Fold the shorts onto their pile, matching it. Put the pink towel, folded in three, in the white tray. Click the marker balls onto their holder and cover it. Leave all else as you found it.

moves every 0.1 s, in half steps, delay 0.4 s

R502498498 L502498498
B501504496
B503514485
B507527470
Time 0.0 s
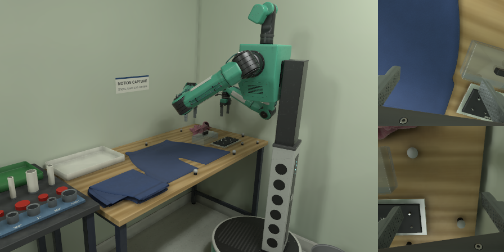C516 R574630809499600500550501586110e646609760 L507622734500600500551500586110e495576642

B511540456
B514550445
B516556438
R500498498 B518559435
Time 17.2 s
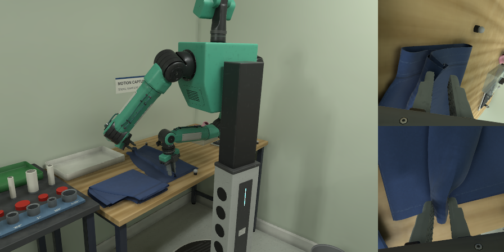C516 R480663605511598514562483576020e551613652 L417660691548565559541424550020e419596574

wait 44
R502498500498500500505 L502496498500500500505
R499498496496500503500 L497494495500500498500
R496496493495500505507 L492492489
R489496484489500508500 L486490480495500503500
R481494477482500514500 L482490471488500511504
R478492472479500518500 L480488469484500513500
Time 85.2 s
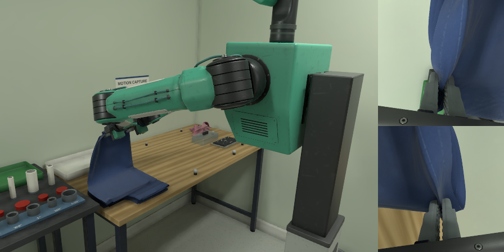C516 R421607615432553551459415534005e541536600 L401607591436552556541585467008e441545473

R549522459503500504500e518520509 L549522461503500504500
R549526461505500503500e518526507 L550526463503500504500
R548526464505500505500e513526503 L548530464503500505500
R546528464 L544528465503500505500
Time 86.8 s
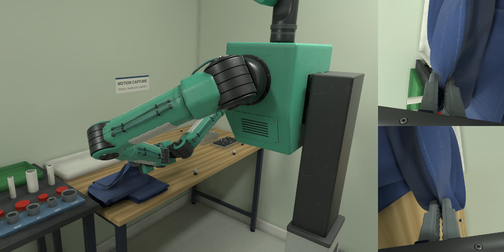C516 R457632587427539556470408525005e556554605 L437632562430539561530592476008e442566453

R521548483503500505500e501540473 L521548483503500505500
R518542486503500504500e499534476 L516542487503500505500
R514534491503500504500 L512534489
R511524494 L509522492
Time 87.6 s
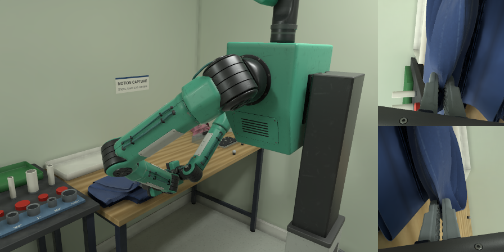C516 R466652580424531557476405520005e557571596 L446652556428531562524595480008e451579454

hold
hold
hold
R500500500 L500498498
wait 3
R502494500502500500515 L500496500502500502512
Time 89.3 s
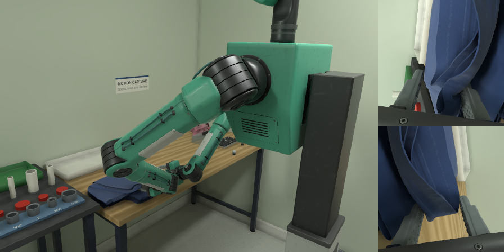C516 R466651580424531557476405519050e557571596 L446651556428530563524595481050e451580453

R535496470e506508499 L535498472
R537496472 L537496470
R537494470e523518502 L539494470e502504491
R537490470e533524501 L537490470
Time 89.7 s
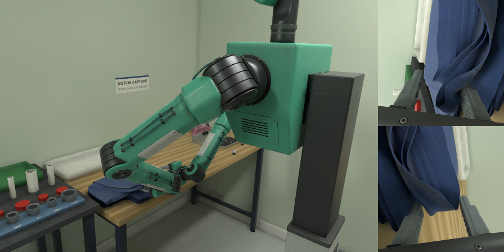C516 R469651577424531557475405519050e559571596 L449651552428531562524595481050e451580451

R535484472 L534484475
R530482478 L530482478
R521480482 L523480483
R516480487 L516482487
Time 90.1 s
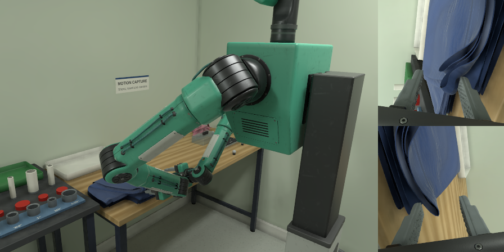C516 R477650571424531557475405519050e562573597 L457650546428531563524595481050e452582448

R509486492 L509488492
hold
hold
hold
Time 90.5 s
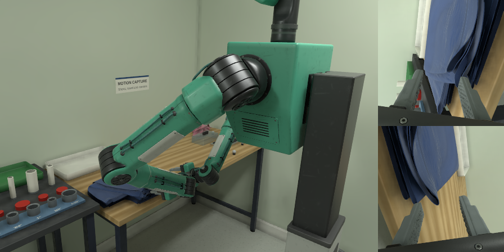C516 R483647566424531557475405519050e566575598 L463647542428531563524595481050e451582446

R496488509 L491486504
R486476519 L477476509
R470474533 L459474521e481474506
R457480541e486472513 L449478531e480472512
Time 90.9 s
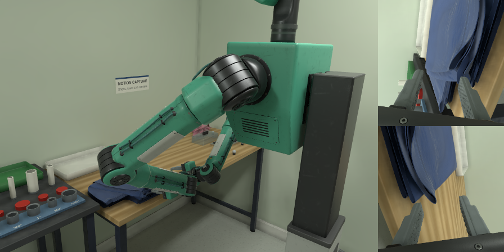C516 R484646565424531557476405519050e566575598 L464646541428531563524595481050e451582445

R451486549e484474509 L440486537e485476515
R452496546e485482505 L444496534e491484514
R464508536e487496497 L458508527e499494515
R478520521e490506490 L475520517e505504515
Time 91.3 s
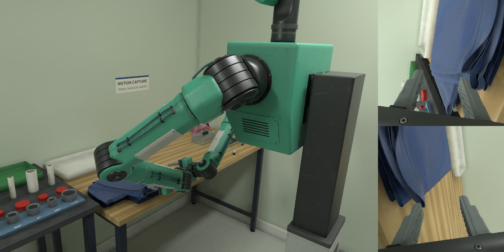C516 R479642570424531557476405519050e566572601 L458642544428530563523595481050e449579445

R491528508e493514485 L489528508
R498532502e495518485 L498530502
R502520500 L502520498
hold
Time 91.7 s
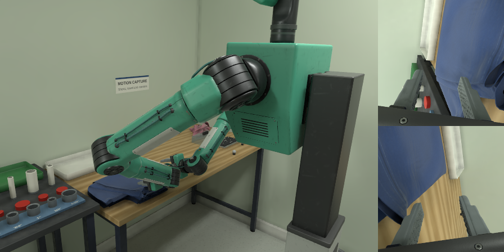C516 R470642579424531558476405519050e563568602 L447642551428530562524595481050e446575448

hold
hold
R502500500 L502498500
R504504497 L504502499
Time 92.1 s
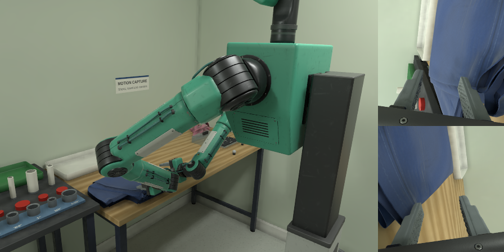C516 R469648580424531557476405519050e562571599 L446648552428530563523595481050e448578450

R505506497 L505508497
R505508497 L505510497
R505508497 L505508497
R505510495 L505508497
R505510495 L503508495
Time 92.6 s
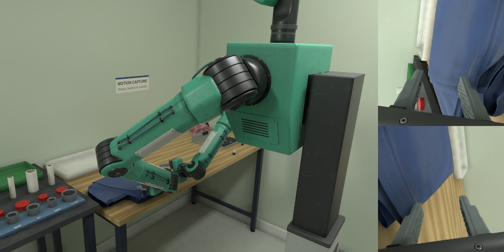C516 R469648580424531557476405519050e562571599 L446648551428530563524595481050e449578450

R505510495 L503508495
R505508497 L505510495
R505508497 L505510497
R505508497 L505508497
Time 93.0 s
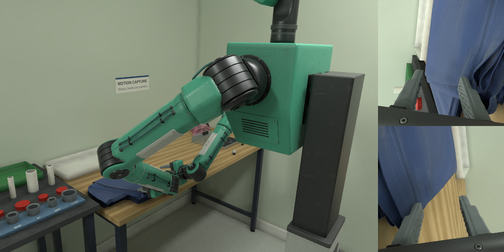C516 R470651579424531557476405519050e563573598 L447651551428530563524595481050e450579450

R505510497 L504508497
hold
R502496500 L500494500
hold
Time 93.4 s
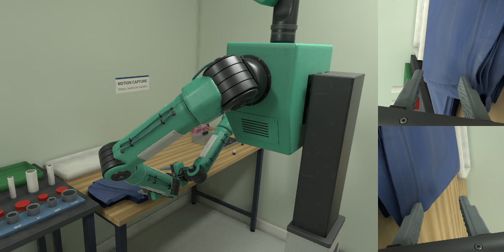C516 R471653579424531557476405519050e563574597 L448653550428530563524595481049e451580450

R502500500 L500496500
R502500498500500500500
hold
hold
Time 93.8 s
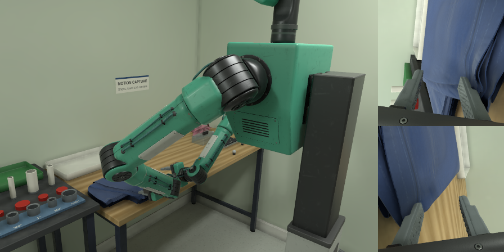C516 R471652579424530558476405519050e563575597 L448653550428530563523595481049e451581450

R504482497 L504480497
R505460495 L505458495
R507444494498500498500 L505444495
R505442497497500496500e501464526 L507444496497498496500
R506454499495500487500e497458527 L505456497493496485500
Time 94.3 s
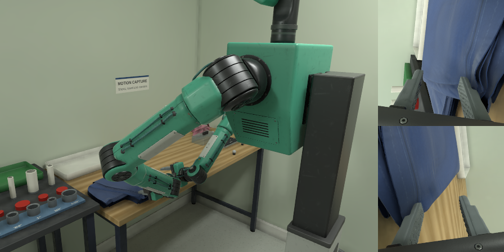C516 R470652578424530558476405519050e563575597 L448653550428531563524595481050e451581450

R504468501493498475500e497454525 L506470501489494476500e478468500
R507476505490498469500e499452527 L507480503486494472500
R510480508487498468503 L511482506486494470500
R514482509487498468500 L513484505486494470500
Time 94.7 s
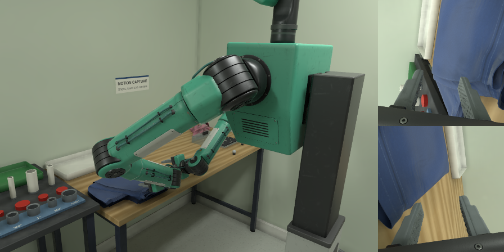C516 R472642578425533557473406520050e565569602 L449642549428533561526594479050e447577447

R517482513489498467500 L516484509484494471500
R518482517489496467500 L518486511484494471500
R518484521490496469500 L521488514486494470500
R519486525490498469500e500446518 L524490516486494470500
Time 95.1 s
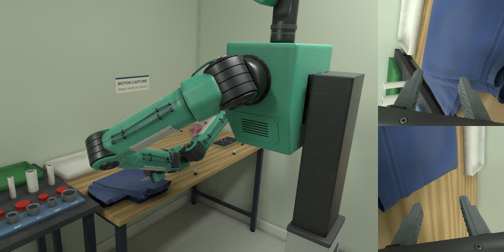C516 R473637579434554553453416527053e564559607 L450638550435554554546584472050e443571447

R522488526489498467500e497448515 L524488518486492470497
R523488532487498468503e501450514 L526490519486492470500
R525490534487498468500 L529492521485494468500
R526490538489498467500 L531492524483494469500
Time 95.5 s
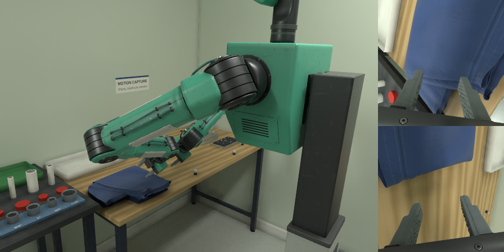C516 R477634583448571547434431531053e566549612 L454636553447572544564568465050e442567449

R527490542489498467500 L534492526484494471500
R528492545488498470500 L536494527486494470500e512492547
R528492547488498470500 L537494529486494470500
R529494551489496467500 L537494533486494470500
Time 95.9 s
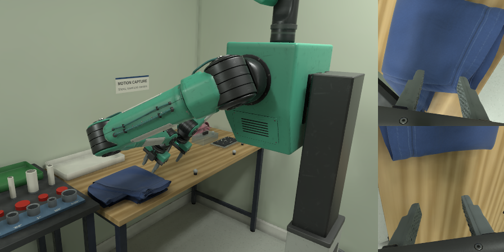C516 R482632591466585539419452534056e566539616 L459634557463587533579548463047e442564456

R529494553489496467503 L540496535486494470500
R527496552490498471500e491488498 L537496531487494474500
R522496547491498477500 L534496528489496478500
R518496537494498481500 L527496521493496483500
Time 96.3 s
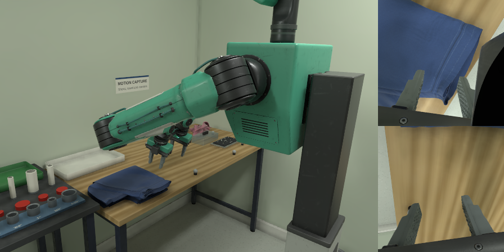C516 R487631601486594532410475536056e568532618 L467633564482596521589525462047e444563465

R515498525497500486500 L519498513495496487500
R506498511499500494500 L509498504
R502498502500500498500 L504498499500500498500
hold
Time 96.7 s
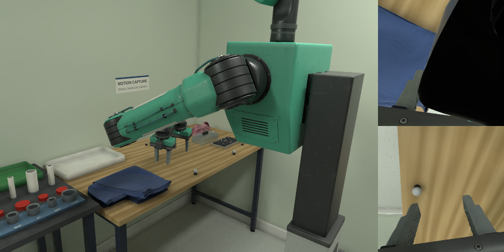C516 R492631613505597525406496535059e568528618 L474633571500599511593504464047e449564474

hold
hold
hold
hold
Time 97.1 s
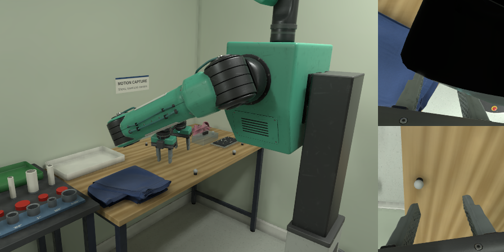C516 R493631615509597524406501535059e568529618 L476633572504599509594500466047e451565477

L499498496
hold
L500498498
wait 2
R499498496e500518498
Re516546501
R502498498e527566501
Re530572498
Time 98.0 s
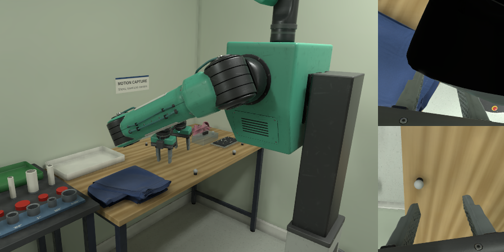C516 R493631615509597524406500535059e568529618 L476633572504599509594500466047e451564477

R502498500e527572492
R502498500502498500500e522572487
Re519570484
Re516574478
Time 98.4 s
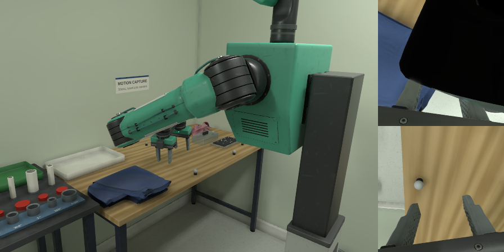C516 R493631615509597524406501535059e572536619 L476633572504599509594500466047e451565477

R500498498e513570475
Re511568471
Re508568468
Re505568464
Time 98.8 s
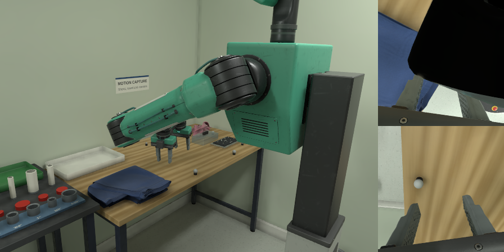C516 R493630615509597524406501534059e578551617 L476633572504599509594500466047e451565477

Re502564461
Re499564455
Re494562452
R500498498e492558451
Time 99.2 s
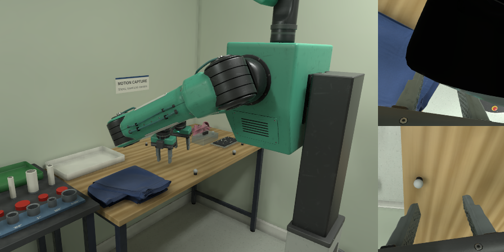C516 R493631615509597524406501534059e581566611 L476633572504599509594500466047e451565477

Re490552451
hold
Re493512485
hold
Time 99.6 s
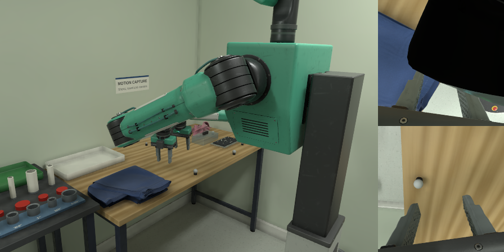C516 R493631615509597523406501535059e583579602 L476633572504599509594500466047e451565477

hold
hold
hold
B503498499
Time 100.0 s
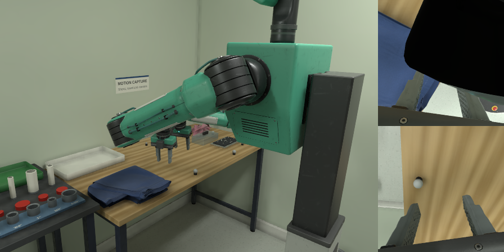C516 R493630615509597524406501535059e582587596 L476633572504599509594500466047e451565477

B508494497
L500500500 B513491496
B517487495
B522484493
B526480491
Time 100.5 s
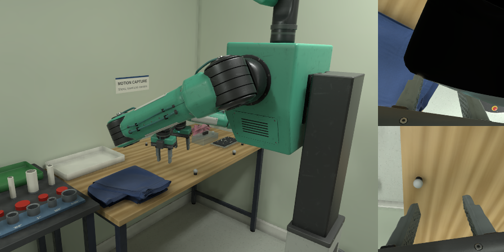C516 R493630615509597524406501535059e582587596 L476633573504599510594500466047e451565477

B531477489
B535474488
B538471487
B541469486
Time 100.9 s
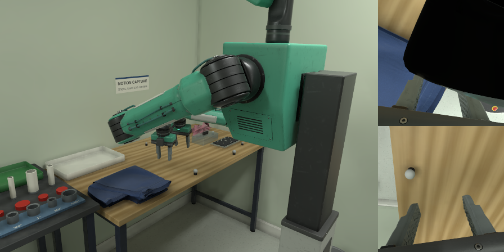C516 R493630625510597524407501536059e582587604 L475633583504599509593500464047e449565488

B545466485
B548464484
B550462483
B553460482
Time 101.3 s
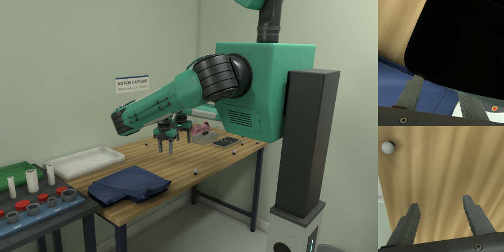C516 R495630646511597523408501540059e582587622 L475633604504599509592500461047e446565510

B555459481
B555458481
B556457481
B557456481
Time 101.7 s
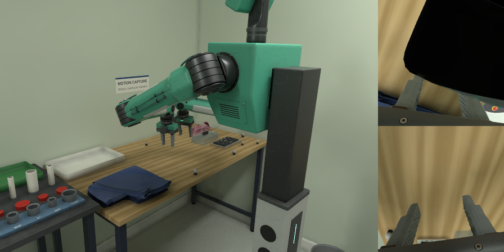C516 R498631675512597523410501544059e584587646 L476633634505599509590500457047e443565541

B558456480
B557457480
B557457481
B556458481
